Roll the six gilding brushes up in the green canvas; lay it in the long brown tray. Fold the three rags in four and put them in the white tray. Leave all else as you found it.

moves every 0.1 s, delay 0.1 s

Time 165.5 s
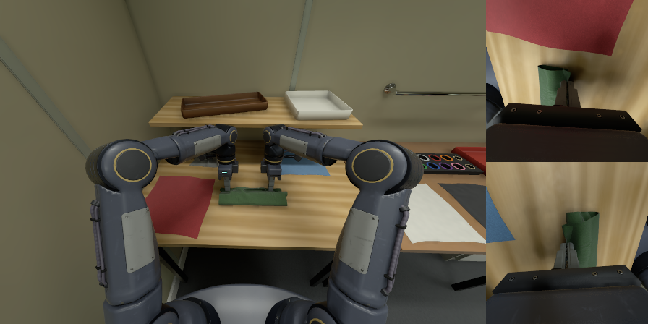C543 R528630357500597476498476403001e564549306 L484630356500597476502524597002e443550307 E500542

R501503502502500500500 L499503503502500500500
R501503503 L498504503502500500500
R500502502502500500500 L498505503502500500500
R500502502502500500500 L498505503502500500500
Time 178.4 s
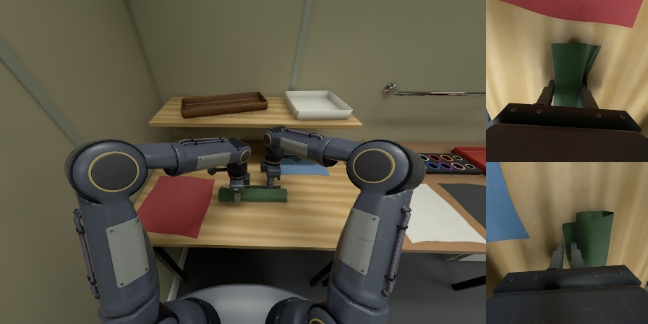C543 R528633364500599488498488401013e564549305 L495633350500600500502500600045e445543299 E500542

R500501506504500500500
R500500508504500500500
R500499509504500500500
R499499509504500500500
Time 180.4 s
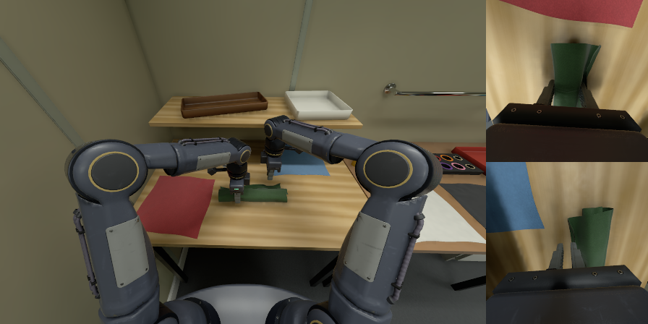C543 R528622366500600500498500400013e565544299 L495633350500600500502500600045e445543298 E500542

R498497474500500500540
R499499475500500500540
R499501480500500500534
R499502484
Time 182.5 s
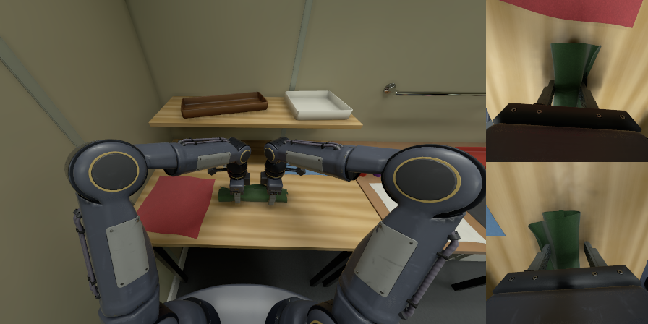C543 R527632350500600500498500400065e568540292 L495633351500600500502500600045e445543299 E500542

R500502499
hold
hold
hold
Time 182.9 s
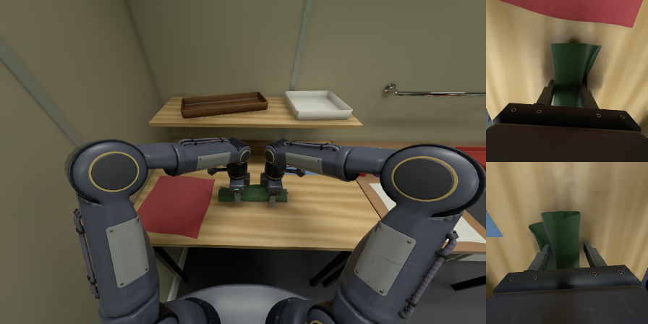C543 R527633350500600500498500400065e568541292 L495633351500600500502500600045e445543299 E500542

R499499500500500500497
hold
hold
R500500499
R500500499500500500497
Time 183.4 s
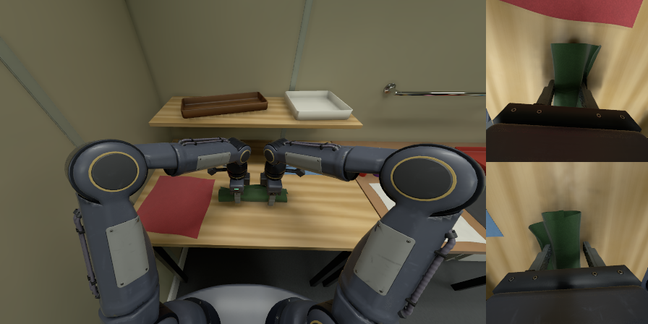C543 R527633350500600500498500400062e568541292 L495633351500600500502500600045e445543299 E500542

hold
R500499499500500499497
hold
R500499499500500500497
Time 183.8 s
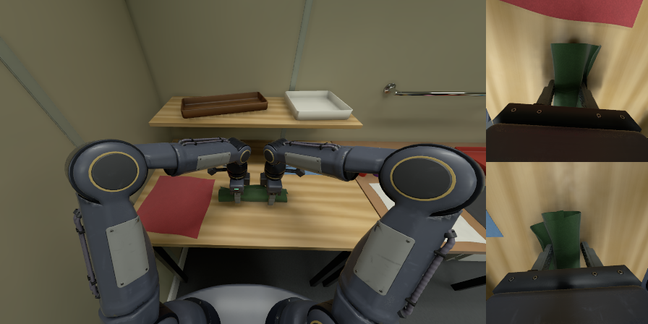C543 R527633350501600500498500400056e568541292 L495633351500600500502500600045e445543299 E500542

hold
R500500499501500500497
hold
R500499499500500500497
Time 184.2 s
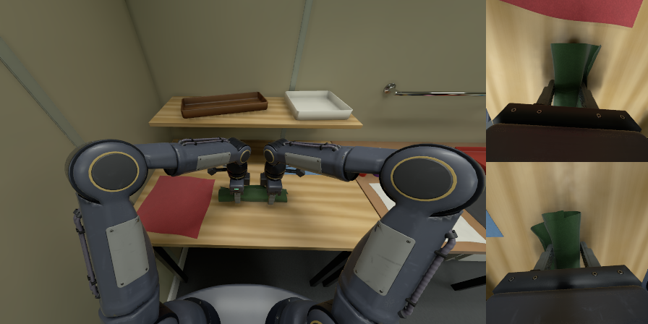C543 R527633350500600500498500400051e568541292 L495633350500600500502500600045e445543299 E500542

hold
R500499499500500500497
hold
R499500499500500500497
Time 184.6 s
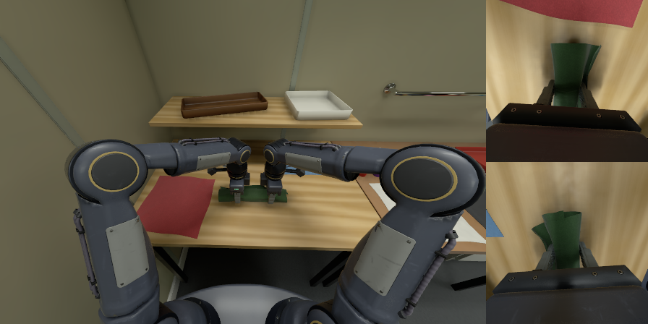C543 R527633350500600500498500400045e568541292 L495633351500600500502500600045e445543299 E500542

hold
hold
hold
hold
hold
hold
hold
R500500500
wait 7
R500499499500500500497 L500499499500500500497
R500498499 L500498499
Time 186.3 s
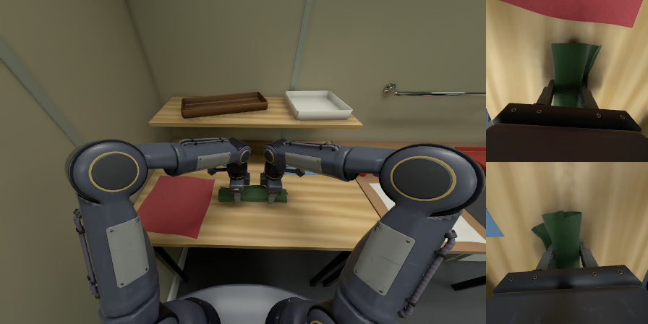C543 R527633350500600500498500400045e568541292 L495633351500600500502500600045e445543299 E500542

R499496499 L500496499
R499494499 L500493499
R500492499 L500492499
R500491500 L500491499
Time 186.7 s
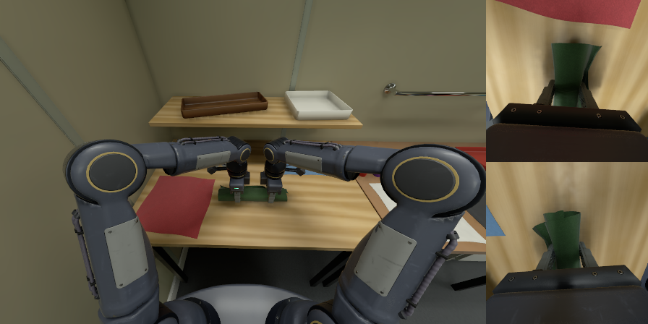C543 R527631350500600500498500400045e568540291 L495631350500600500502500600045e445542298 E500542

R500490500 L500490500
R499489499 L500489500
R500488499 L500488499
R500487499 L500487499
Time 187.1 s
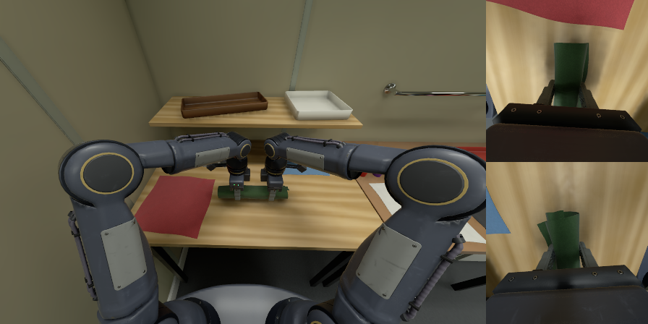C543 R527626350500600500498500400042e568540289 L495626350500600500502500600042e444542296 E500542

R500487499 L500487499
R499487499 L500487499500500500497
R499489499 L500490499
L500495499
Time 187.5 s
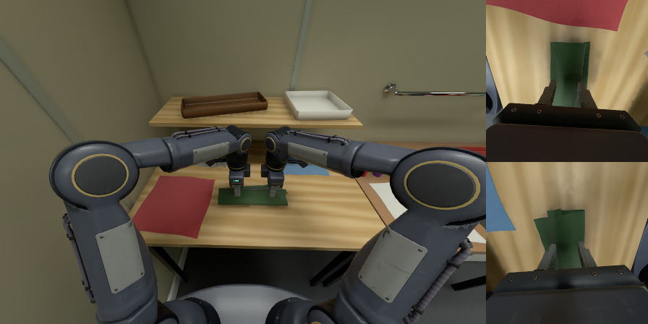C543 R527621350500600500498500400042e569539288 L495621350500600500502500600039e444541295 E500542

hold
hold
R504499499500500503540
R508499499500500506540
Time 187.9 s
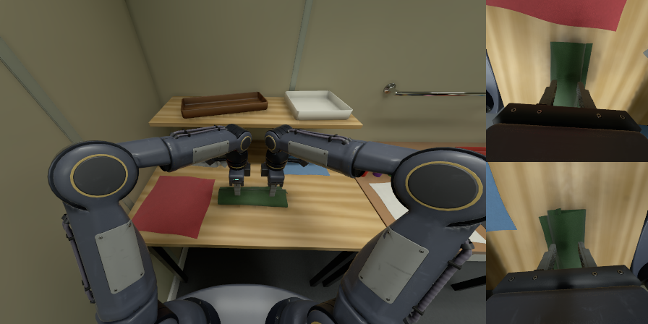C543 R527621350499600500498500400042e569539287 L495621350500600500502500600039e444541295 E500542

R513500498500500511540
R517500498500500514540
R521500499501500517540
R520500499501500517529
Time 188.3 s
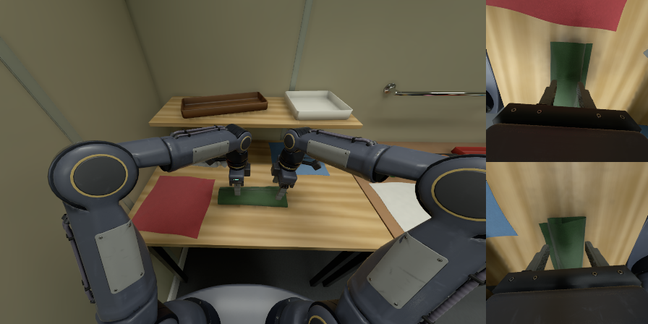C543 R533621350483598500498500400077e575539283 L495621350500600500502500600039e444541295 E500542

R520500498501500518500
R519500498500500518500
R519501498500500518500
R517502499501500517500
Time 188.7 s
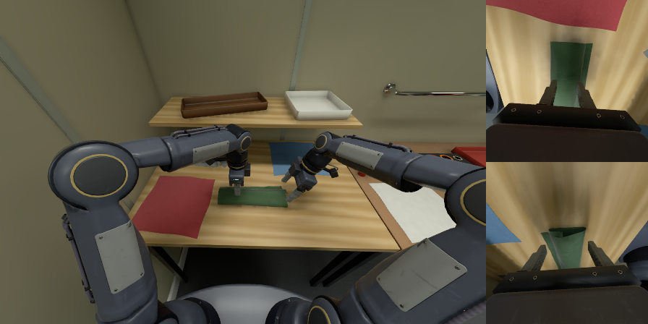C543 R539629348454589501497500400082e579548276 L491629350500600500503500600039e440549295 E500542

R517504498501500517500
R516505498500500517500
R515505498500500517500
R514506498501500516500
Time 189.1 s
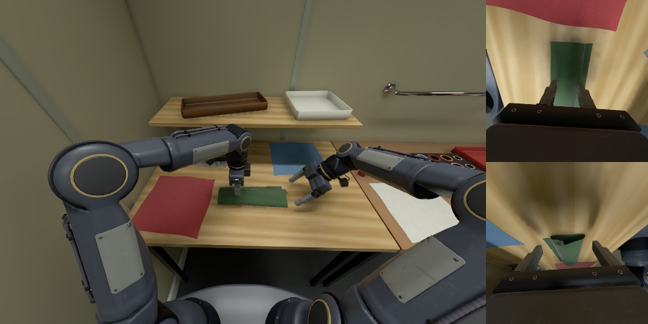C543 R546632347433574502497500400099e585551277 L491629350500600500503500600039e440549295 E500542

R511506498501500513500
R508504498500500509500
R505503499500500507500
R503502499500500504500
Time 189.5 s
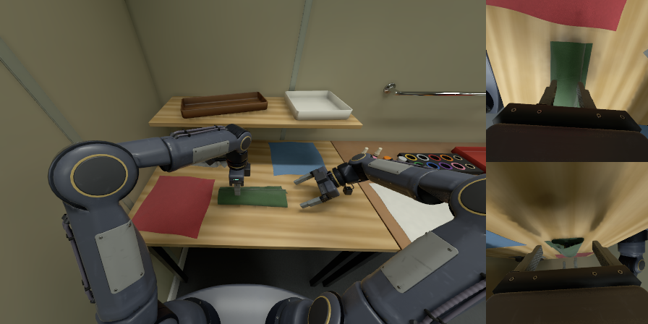C543 R550634347422563503497500400099e589555279 L491629350500600500503500600039e440549295 E500542

R501500499500500502500
hold
hold
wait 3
R498499499
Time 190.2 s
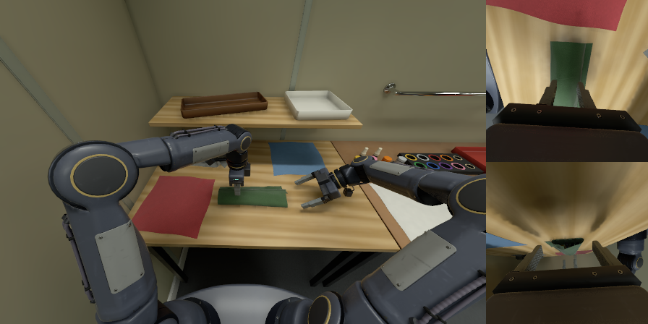C543 R551634347421561503497500400099e590555280 L491629350500600500503500600039e440549295 E500542

hold
hold
hold
R497498499500500497494 L499499499500500500540
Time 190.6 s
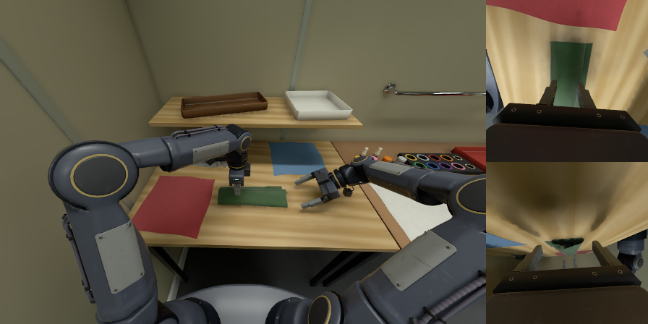C543 R550634347421561503497500400099e590555280 L491629350500600500503500600039e440549295 E500542

R493496499500500493500 L499499499500500500540
R488494499500500489500 L499499499500500500540
R485493499500500485500 L499499499500500500540
R483492499500500483500 L500500499500500500540
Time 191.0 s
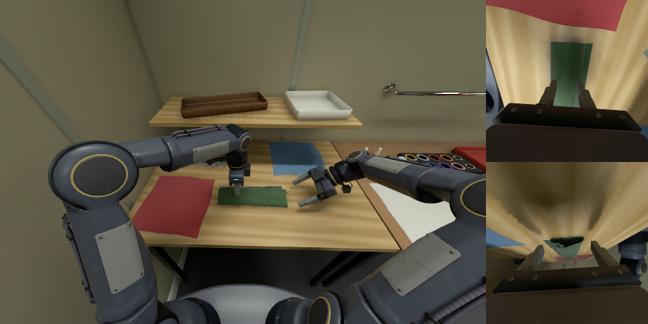C543 R546632347431573502497500400093e585551277 L491629349499600500503500600054e440549295 E500542

R482493499500500482500 L500500499500500500531
R481496500499500482500
R480497500499500482497 L499499500
R478498499500500481500
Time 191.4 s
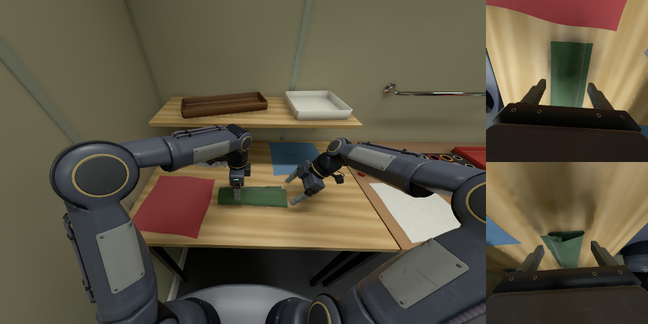C543 R538630347453588501497499400093e579548275 L491629350499600500503500600085e440549295 E500542

R477499499500500482500
R476500499500500482500
R478501500499500482500
R480501500500500482500 L499502498
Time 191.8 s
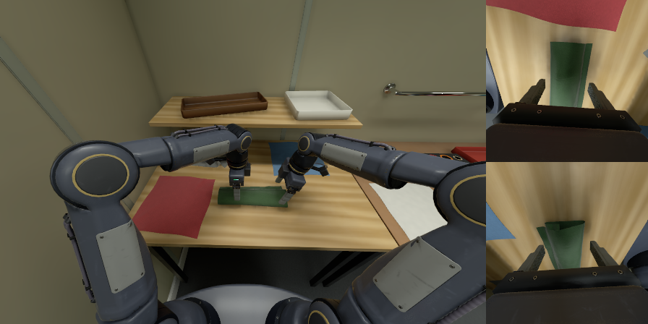C543 R533623348475597500498500400090e579539280 L495621351499600500502500600085e444541295 E500542

R485503500500500484500 L499506498
R489507499500500488500 L499509497
R493510499500501493500 L500512497
R495512499500500495500 L500513497
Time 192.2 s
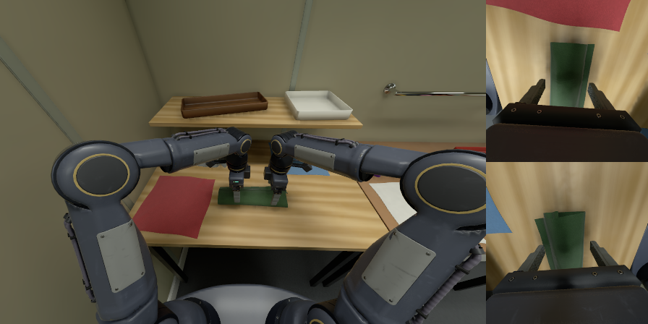C543 R527626349496600500497500400090e570539287 L495625350499600500502501600085e444541296 E500542

R497512499500500496500 L499512498501500499500
R499510499 L499511499
R500508499 L500509499500500500500
R500508499 L500508499
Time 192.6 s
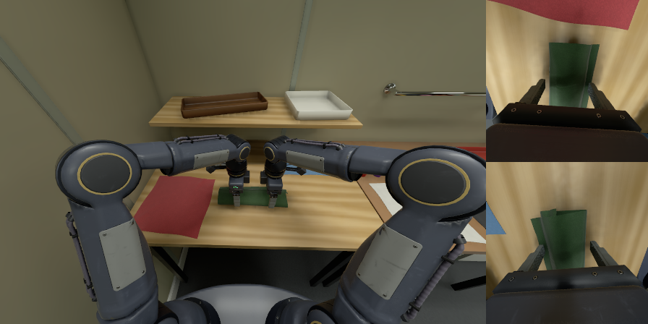C543 R527630349500600500498500400090e568540290 L495630349500600500502500600085e444542297 E500542

R500507499 L500507499
R500504499 L500506499
R500503499 L500504499
R500502499 L499502500
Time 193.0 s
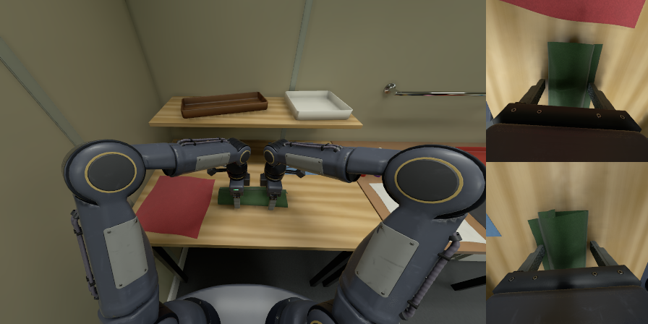C543 R527633348500600500497500400090e568540291 L495633349500600500502500600085e445543298 E500542

hold
L500500499
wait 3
R500500499500500500497 L500499499500500500497
hold
hold
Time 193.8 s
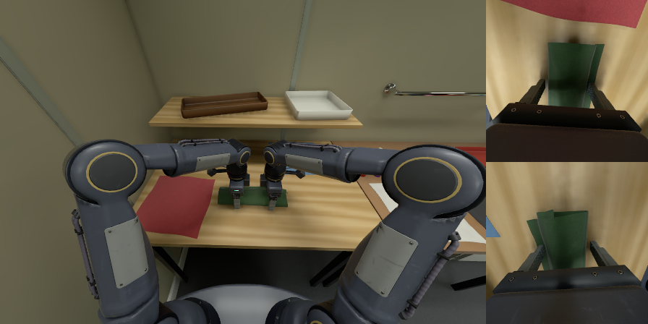C543 R527633348500600500497500400090e568540291 L495633349500600500502500600085e445543298 E500542

L500499500500500500497
R499499500500500500497
L500500499500500500497
R500499499500500500497
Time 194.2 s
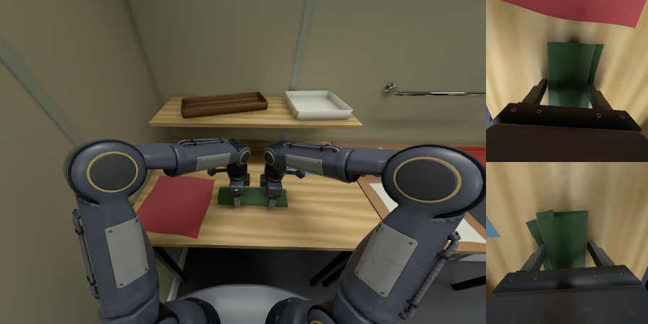C543 R526633349500600500497500400084e568540291 L495633350500600500502500600076e445543298 E500542

L499499499500500500497
R500499499500500500497
L500499499501500500497
R500500499500500500497
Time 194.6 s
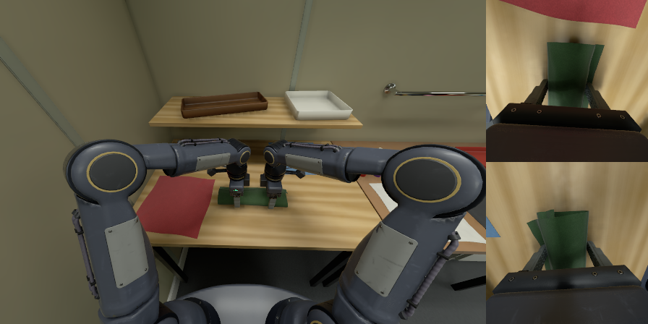C543 R527633349500600500497500400078e568540291 L495633350500600500502500600070e445543298 E500542

R500500499 L500500499500500500497
R500499499500500500497
L500499499500500500497
R499499499500500500497 L500499499
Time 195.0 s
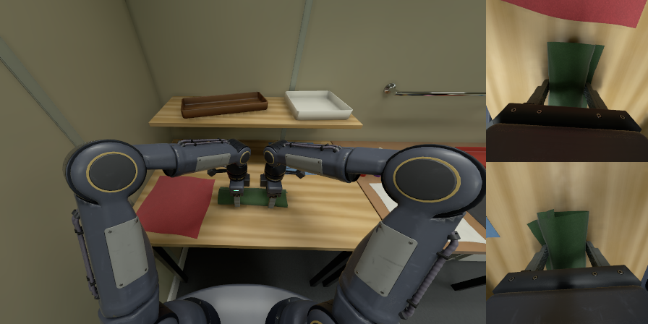C543 R527633348500600500497500400072e568540291 L495633349500600500502500600064e445543298 E500542

L500499499500500500497
R500500499500500500497
L499500500500500500497
R500499500500500500497
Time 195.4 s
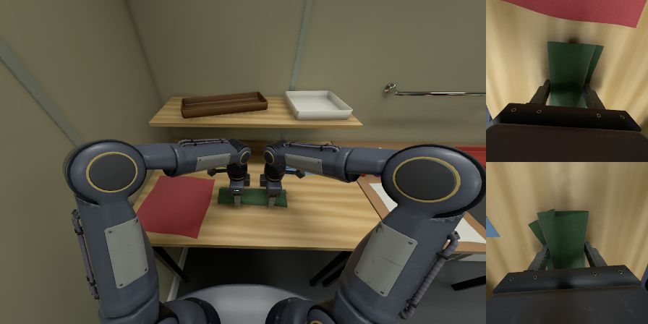C543 R527633348500600500497500400066e568540291 L495633349500600500502500600060e445543298 E500542

L500499499500500500497
R500500499500500500497 L500499499
L500500499500500500497
R500499499501500500497
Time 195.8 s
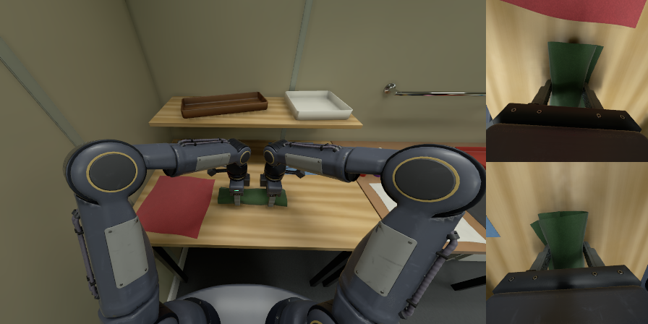C543 R527633348500600500498499400060e568540291 L495633349500600500502500600054e445543298 E500542

hold
R500499499500500500497
hold
R500500500500500500497
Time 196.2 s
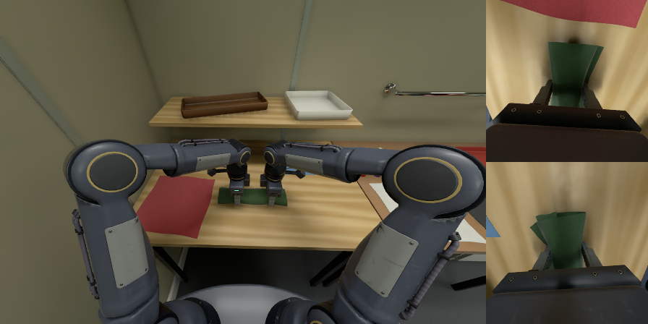C543 R527633348500600500497500400055e568540291 L495633349500600500502500600054e445543298 E500542

R500499499
R500499499
hold
R500500499500500500497 L500499499500500500497
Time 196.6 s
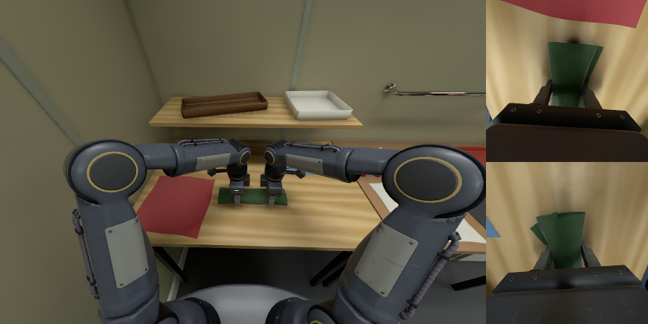C543 R527633348500600500497500400052e568540291 L495633349500600500502500600054e445543298 E500542

R500499500 L500499500
R500499500500500500497
R500500501 L500500501
R500500501500500500497
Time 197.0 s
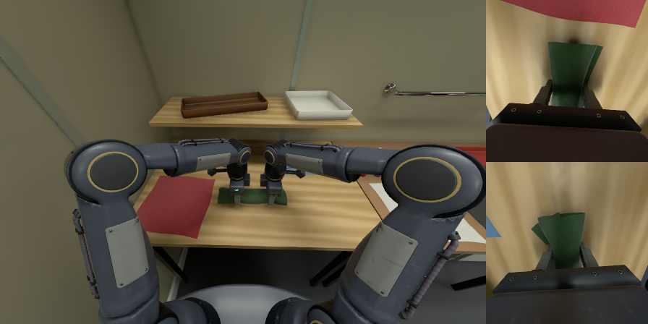C543 R527633349500600500498500400046e568540291 L495633350500600500502500600052e445543299 E500542

L499499501500500500497
R500500500
R499500501 L500499500500500500497
L500500500
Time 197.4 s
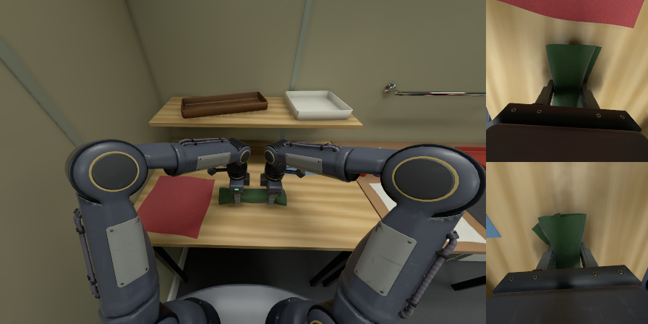C543 R527633349500600500497500400045e568541292 L495633350500600499502501600046e445543299 E500542

L500500500500500500497
hold
hold
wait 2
L500500500499500500503
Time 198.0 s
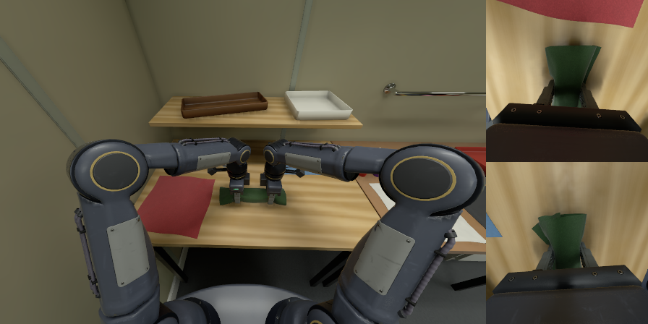C543 R527633350500600500497500400045e568541292 L495633351500600499502501600045e445543299 E500542

L500500500498500500500
hold
L500500499499500500500
hold
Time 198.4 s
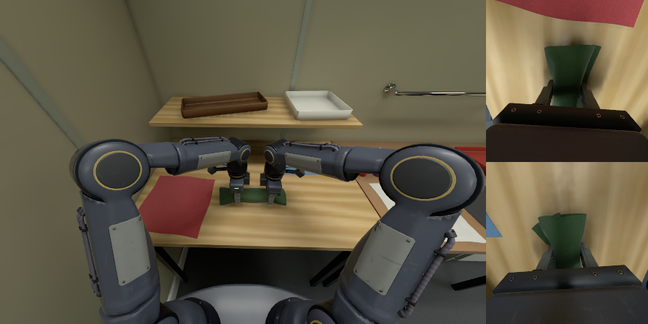C543 R527633350500600500497500400045e568541292 L495633351500600497503503600048e445544300 E500542

hold
hold
hold
L500501500500500500540
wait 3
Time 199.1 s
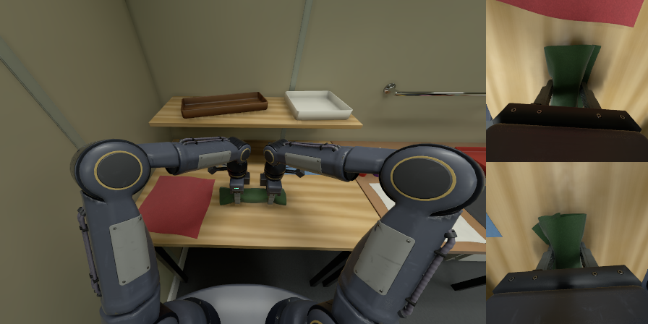C543 R527633350500600500497500400045e568541292 L495633351500600497503503600066e445544300 E500542

hold
L499501499499500500500
hold
hold
hold
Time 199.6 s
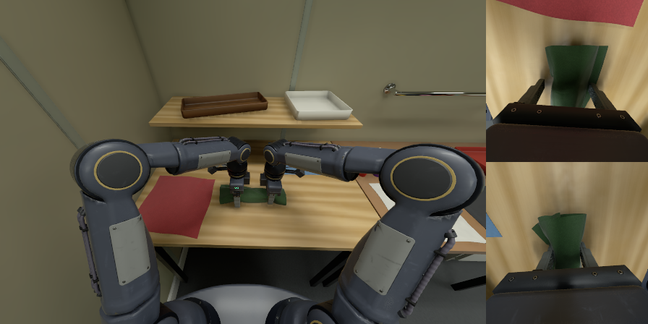C543 R527633350500600500497500400045e568541292 L495633351500600497503503600088e445544300 E500542

L499501500
hold
L499501500
hold
L499501500
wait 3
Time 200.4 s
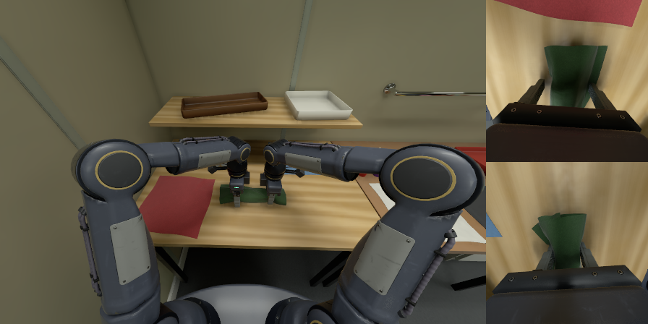C543 R527633350500600500497500400045e568541292 L495633351500600497503503600088e445544300 E500542

L500501500499499500514
L500501501
L500501501500500500500
L500501501
L500501501
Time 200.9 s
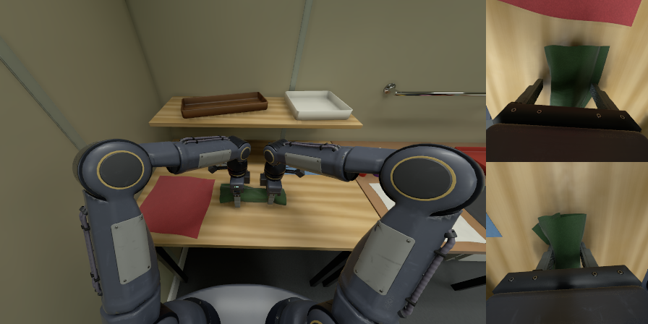C543 R526633350500600500497500400045e568541292 L495633352500600497503503600102e446544301 E500542

L500501502
L500501502
L500501502
L500501501
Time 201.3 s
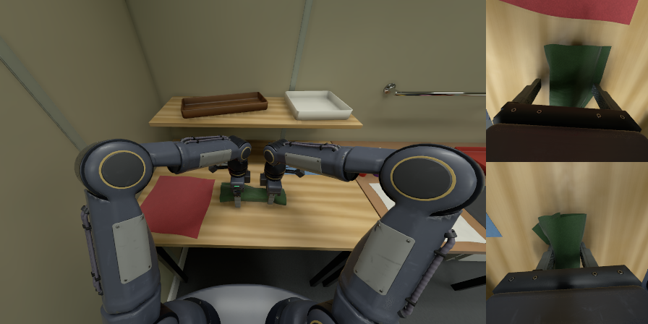C543 R526633350500600500497500400045e568541292 L496633353500600497503503600102e446545301 E500542

L500501501
hold
hold
hold
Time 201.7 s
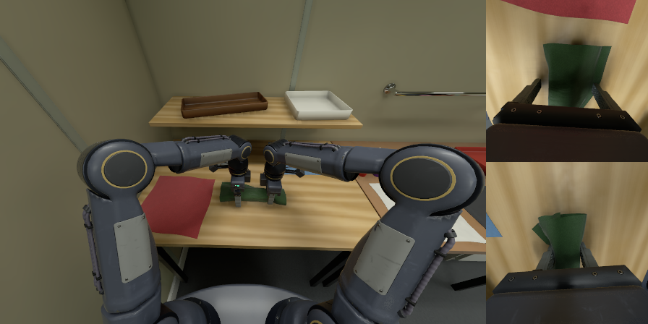C543 R526633350500600500497500400045e568541292 L496633353500600497503503600101e446545302 E500542

L500497500
L500493499
L499488498501500500500
L499485497502500500500
L499489497
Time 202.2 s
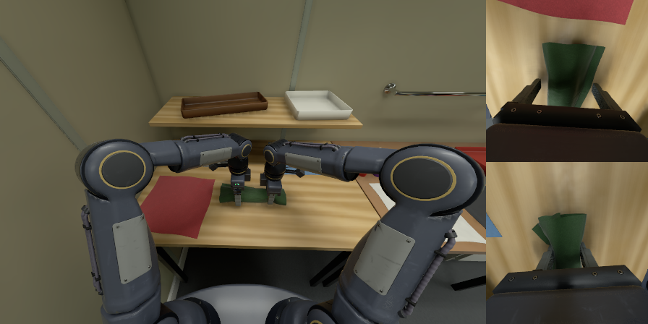C543 R527633349500600500497500400045e568541292 L495630353500600498503502600102e445543299 E500542

hold
hold
hold
L499495498501500500494
L499491496
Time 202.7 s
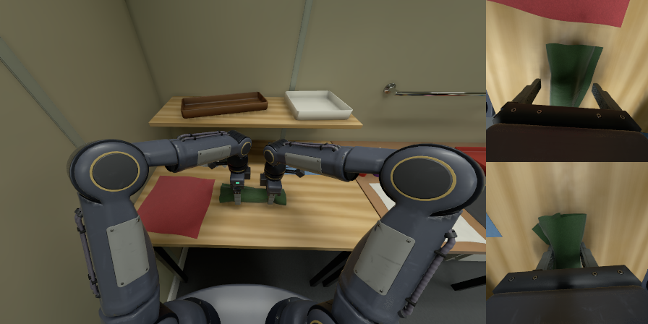C543 R527633350500600500497500400045e568541292 L495628352500600499502501600102e445543298 E500542

L499491495501500500500
L499495496
L499498497
L499499497
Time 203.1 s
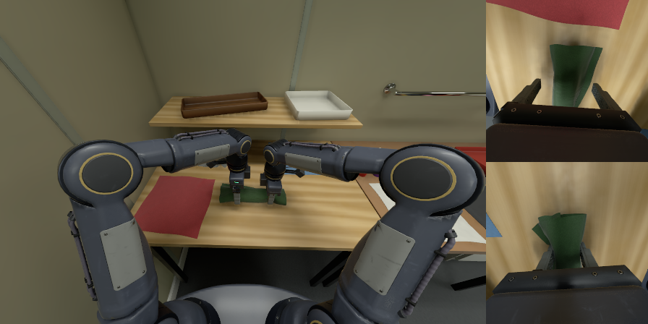C543 R527633350500600500497500400045e568541292 L495625351500600500502500600102e444542297 E500542

L500499497
L500499498
L500499498500500500494
hold
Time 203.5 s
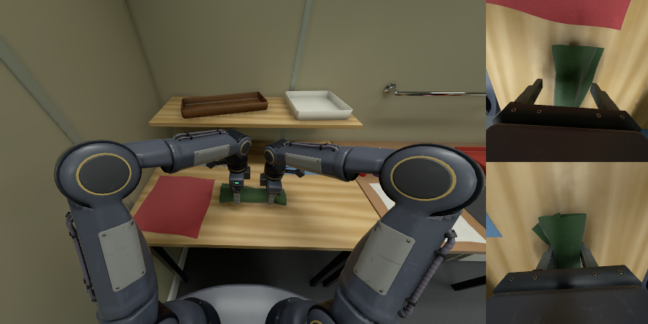C543 R527633350500600500497500400045e568541292 L495625350500600500502500600096e444541296 E500542

L499500499500500500494
hold
L500499500501500500494
hold
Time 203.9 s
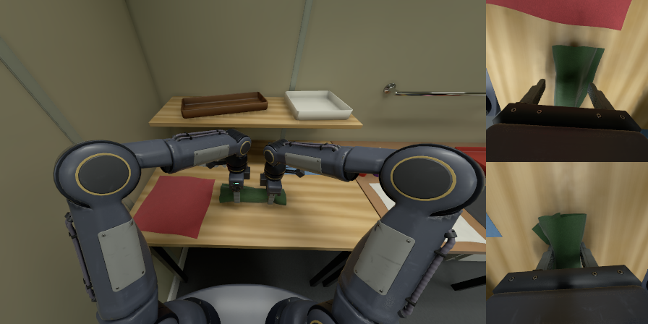C543 R527633350500600500497500400045e568541292 L495625350500600500502500600084e444541296 E500542

L500499499500500500494
hold
L500500499500500500494
hold
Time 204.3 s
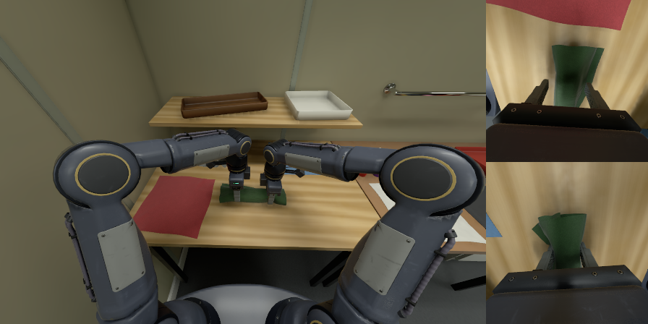C543 R527633350500600500497500400045e568541292 L495625350500600500502500600066e444541296 E500542

hold
hold
L499501499
L499502499
L500504498
